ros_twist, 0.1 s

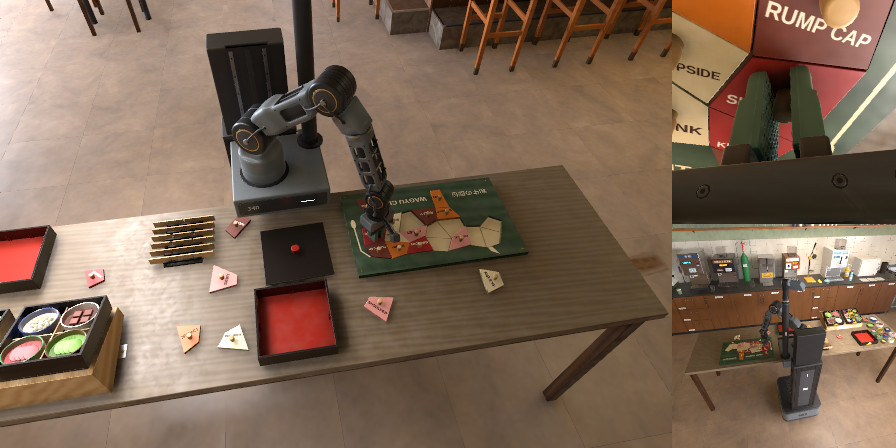R 283 324 23, 0 0 -100, 48 -88 0, 13. Base. Camera 1135 42 1148, -63 11 -77, 18 98 0

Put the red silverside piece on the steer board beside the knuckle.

twist: {linear: {x: 0.000, y: 0.000, z: 0.000}, angular: {x: 0.00, y: 0.00, z: 0.00}}
gripper: {position: 0.028}
cmd_vel: {linear: {x: 0.000, y: 0.000}, angular: {z: 0.00}}
